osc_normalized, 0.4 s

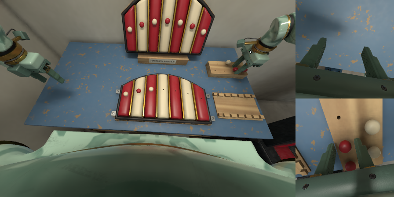R 544 -455 52, 0 -1 -100, 100 -1 1, 36. L 376 419 126, 0 0 -100, 0 -100 0, 68. Base. Head 3 66. Camera 156 3 471, 41 2 -91, 5 -100 0

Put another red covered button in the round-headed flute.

[0.002, -0.002, -0.001, 0.000, 0.000, 0.000, 1.00, 0.000, 0.000, 0.000, 0.000, 0.000, 0.000, -0.23, 0.000, 0.000, 0.000, 0.000, 0.000]
